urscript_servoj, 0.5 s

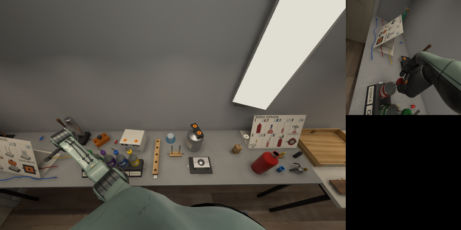R joints -107 46 55 1 -64 -1, -169 744 261, 0 0 -100, -31 95 0, 25, tips 18 34 148, 27 78 151, 5 78 150, -16 72 146. Torso joints 821. Base. Head 51 46. Camera 81 63 982, 44 54 -72, 78 -63 0
servoj([-1.8651, 0.8061, 0.9592, 0.0159, -1.1187, -0.0211])
rq_move(200)
set_thumb([0.018, 0.034, 0.148])
set_index([0.027, 0.078, 0.151])
set_middle([0.005, 0.078, 0.150])
set_ring([-0.016, 0.072, 0.146])
set_torso([0.821])
set_base([0.000, 0.000, 0.0000])
set_head([0.8876, 0.8069])

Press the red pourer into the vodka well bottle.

servoj([-1.8822, 0.8350, 1.1283, 0.0038, -1.3177, -0.0018])
rq_move(131)
set_thumb([0.020, 0.019, 0.148])
set_index([0.027, 0.094, 0.150])
set_middle([0.005, 0.094, 0.150])
set_ring([-0.016, 0.095, 0.146])
set_base([0.000, 0.000, 0.0005])
set_head([0.8895, 0.8069])
